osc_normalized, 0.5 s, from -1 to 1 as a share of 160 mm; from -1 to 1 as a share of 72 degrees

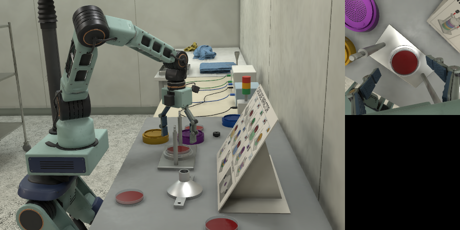R 389 56 937, 1 -1 -100, 81 -59 1, 123. Base. Camera 532 -1381 1442, -11 95 -28, 99 10 -4

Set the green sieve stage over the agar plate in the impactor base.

[0.244, 0.469, 0.388, 0.003, -0.002, 0.000, -0.78, 0.000, 0.000, 0.000]
